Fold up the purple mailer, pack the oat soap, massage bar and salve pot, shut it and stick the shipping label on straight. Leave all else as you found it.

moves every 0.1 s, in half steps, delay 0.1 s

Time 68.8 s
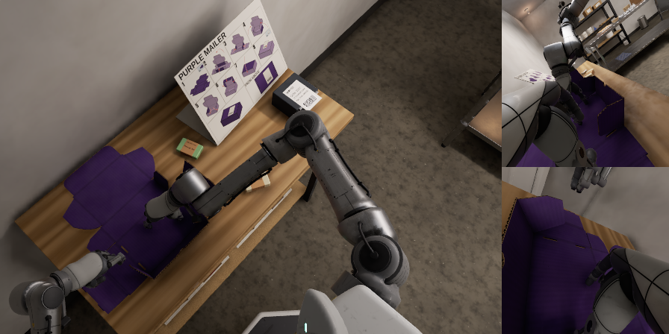C565 R442824352499600500403499476051t511503633i516595636m507547578r489544569e546747388 L408805308520596520431529434030t514481622i517417624m507453580r489457572e411770204

Rm500500501r500500501 L429558459501490496500
L445562469501490498500e508510490
L461558478500492500500
L477538486
Ri500501500 L491518495
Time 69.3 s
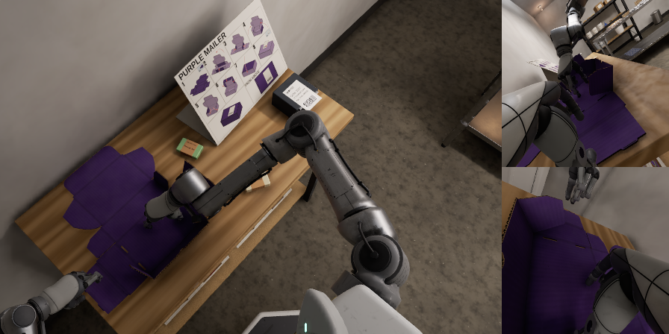C565 R442824352499600500403499476051t511503633i516595636m507547578r489544570e546747388 L395818300521595523437531429030t514481622i517417624m507453580r489457572e413773201

hold
hold
hold
L504514506500498500500
L508530509
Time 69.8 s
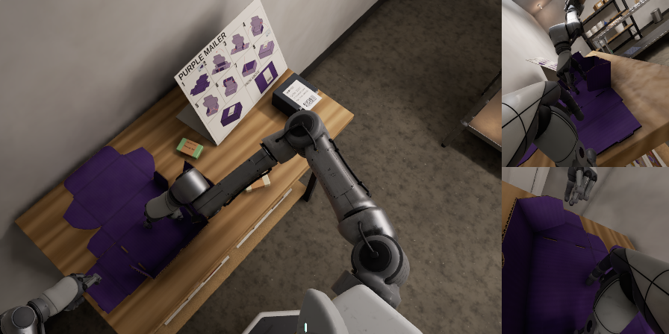C565 R442824352499600500403499476052t511503633i516595635m507547578r489544570e545747388 L394819300520595523437531429030t514481622i517417624m507453580r489457572e413774201

L508532509
L506524508
L506514508
L509506510
L513504513
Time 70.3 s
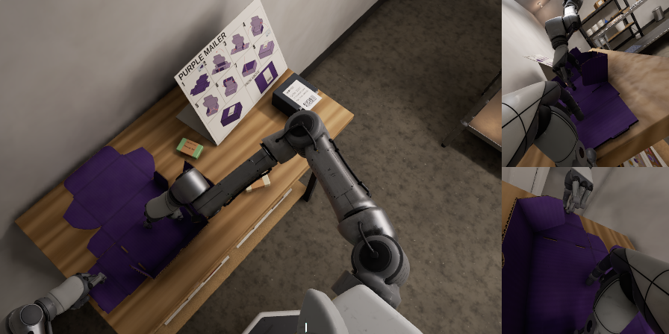C565 R442824352499600500403499476052t511503633i516595635m507547578r489544570e545747388 L396825302520595523437531429030t514481622i517417624m507453580r489457572e415777203

L514504515
Lt500500501
L506504508
L506498508t501496501
L506492508t501495501
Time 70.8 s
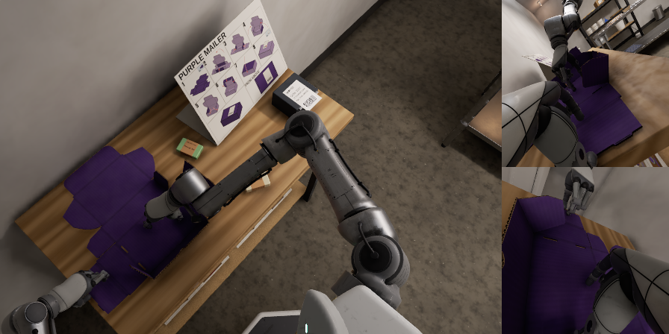C565 R442824352499600500403499475052t511503633i516595635m507547578r489544570e545747388 L398825303520595523437530428034t514485622i517417624m507453580r489457572e415777203

L506484508
L507476511t502492500
L508472513t502490499
L511472516t502489499
L513474517t502487498
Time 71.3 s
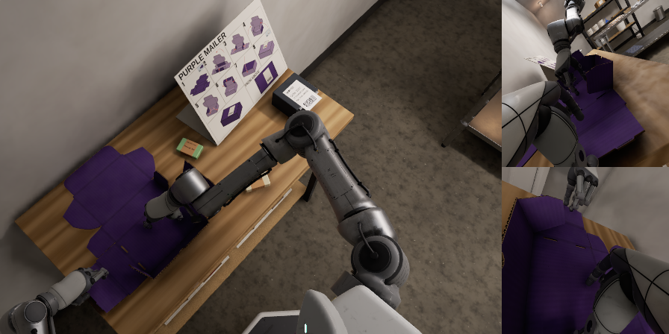C565 R442824352499600500403499475052t511503633i516594635m507547578r489544570e545747388 L399820304520595523437530428037t513488624i517417624m507453580r489457572e414776203

L514476520t503485498
L516480520t503484498
L516484520t503482498
L515492518t503481498
Lt503481498
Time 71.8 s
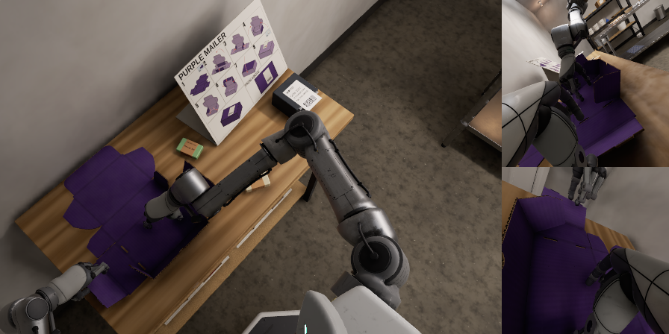C565 R442824352499600500403499475052t511503633i515594635m507547578r489544570e546747388 L400813306519596523437530428036t514487622i517417624m507453580r489457572e413774203

Lt503481498
hold
Lt503486499
Lt502489500
Lt501491502
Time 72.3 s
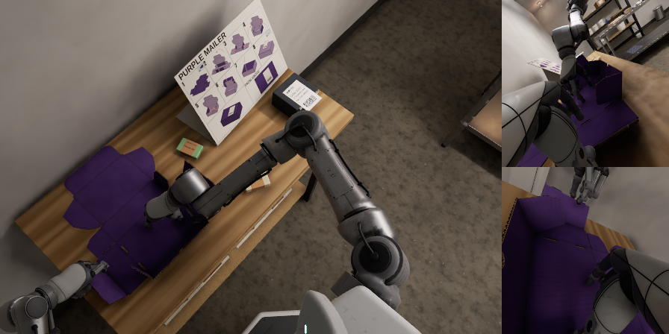C565 R442824352499600500403499475052t511503633i516594635m507547578r489544570e546747388 L400812307519596523437529428027t515478619i517417624m507453580r489457572e412773204

Lt501493502
L512512508t501494503
L520504517498500499500
L530494529494500504500t501494503
L537492540492500506500t501493503
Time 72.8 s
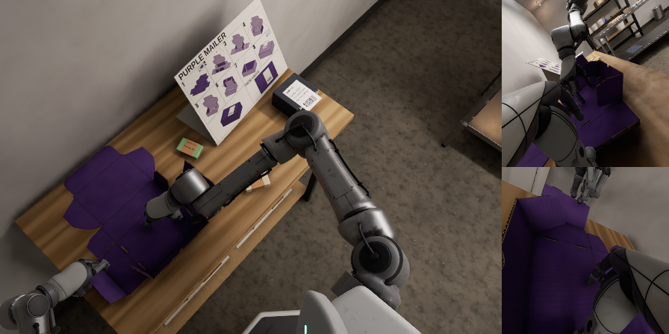C565 R442824352499600500403499475052t511503633i516594635m507547578r489544570e546747388 L402811308518596521437528428029t515480621i517417624m507453580r489457572e412772204

L540498543489500507500t501494504
L542506544489500507500t500497504e495494532
L535502541491500508500t500500502
L506488508t500501500
L471476467499500502500t500502499
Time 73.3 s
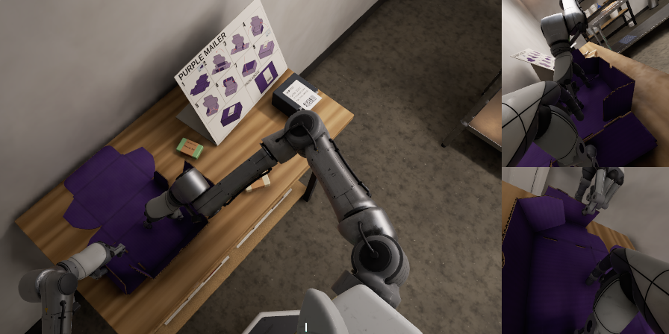C565 R442824352499600500403499476051t511504633i516595635m507547578r489544570e545747388 L410809317511599511435515426025t515476625i517417624m507453580r489457572e410769212

L448488440t500503499
L442512434t500503499
L451542445t500503499
L465566465
L487568487t500502499
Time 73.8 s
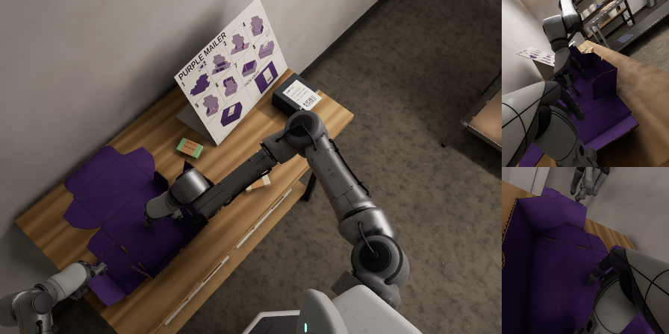C565 R442824352499600500403499476051t511503633i516595635m507547578r489544570e546747388 L397815303511599512435516426029t514481623i517417624m507453580r489457572e411769203

L504552506
L509528511
hold
L501502503
hold
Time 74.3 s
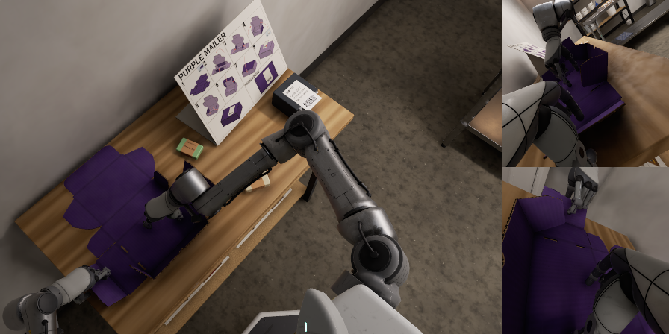C565 R442824352499600500403499476052t511503633i516595635m507547578r489544570e545747388 L398822303511599512435516426030t514482622i517417624m507453580r489457572e412773204

Lt500499500i500501500
L503500505t501496500i500505500
L505500510t501495500
L506500513i501505500
L508500513i500505500
L508498513i501505500
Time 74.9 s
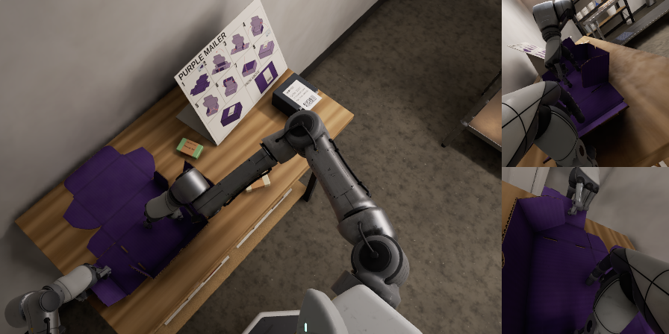C565 R442824352499600500403499476051t511503633i516595635m507547578r489544570e545747388 L399822305511599512435516426023t515477622i517422624m507453580r489457572e412773205

L509496511t500498500i500505500
L509496511t501495500i501505500
L507496511i501505500
L508496509t501495500i501505500
L508496509t501495500i500505500
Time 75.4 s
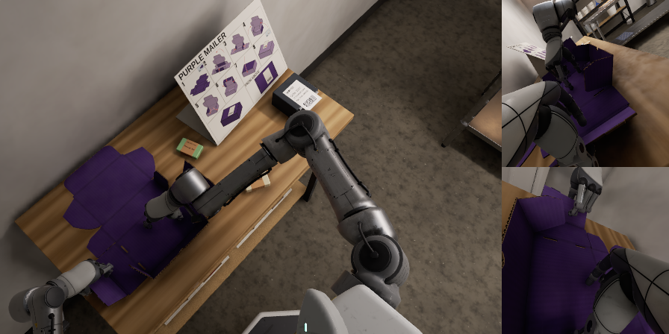C565 R442824352499600500403499476052t511503633i516595635m507547578r489544570e545747388 L401821308510599512435516426014t516472622i518431624m507453580r489457572e412773207

L506496508t500500499i500505500
L506496506t500501500i500505500
L506496506i501505500
Lt500501500i501505500
L503498505i501505500
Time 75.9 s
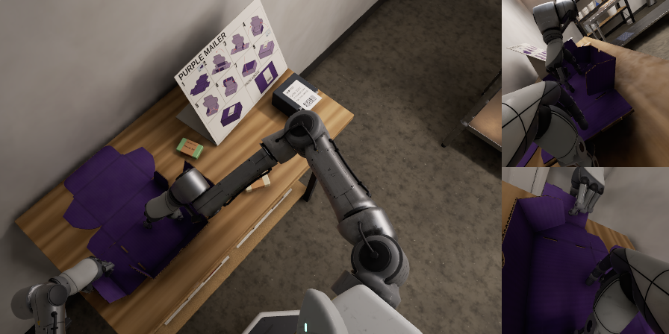C565 R442824352499600500403499476052t511503633i516595635m507547578r489544570e545747388 L403820309510599512435516426011t516473622i519437624m507453580r489457572e412773208

Li500505500
Li500505500
Lt500495499i500504498m500500499r500500499
Lt501487497i502510493m500500497r500500497
Lt502478493i504516488m500500496
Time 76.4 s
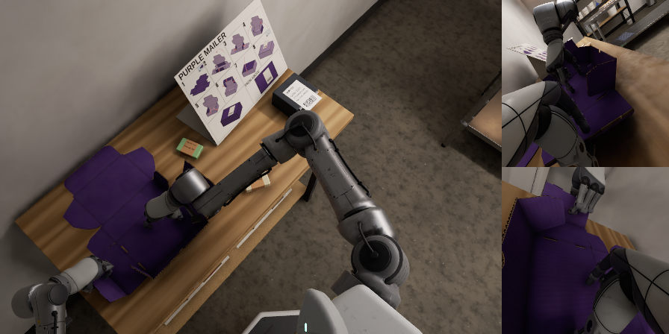C565 R442824352499600500403499476052t511503633i516595635m507547578r489544570e545747388 L403820310511599512435516426004t516470622i520445622m507453579r489457571e412773208

Lt502477492i504517487r500500497
Lt501482493i503514490m500500497r500500497
Lt502480493i504517490m500500497r500500497
Lt501480493m500500497r500500497
Lt501481493i504518489m500500497r500500497
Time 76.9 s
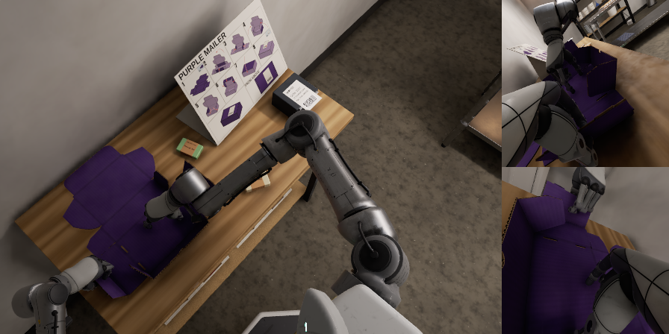C565 R442824352499600500403499476051t511503633i516595635m507547578r489544570e545747388 L403820310511599512435516426000t517464621i521448620m507453574r489457566e412773208

Lt501481492i504518487m500500497r500499497
Lt501480491m500500497r500499497
Lt501480491m500500497r500499497
Lt501480491m500500497r500499498
Lt501480491m500499498
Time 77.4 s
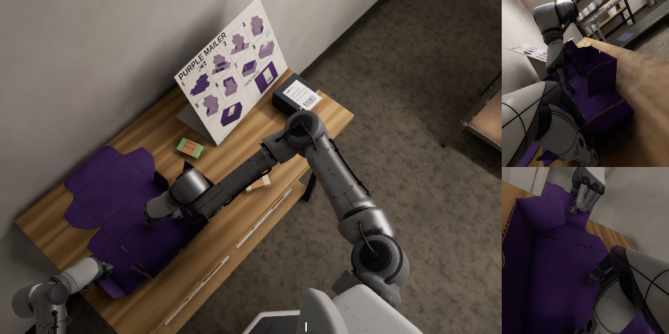C565 R442824352499600500403499476051t511503633i516595635m507547578r489544570e545747388 L403820310511599512435516426000t517464621i521449621m507453569r489455561e412773208

Lt501481491i504518486m500499498r500498499
Lt501481491
Lt501481491m500499499
L500496500t501481492
L501484503497500503500t501481492e491482501
L503474505494500504500t501481492e490478505
L504468508494498506500t501481492e489478509
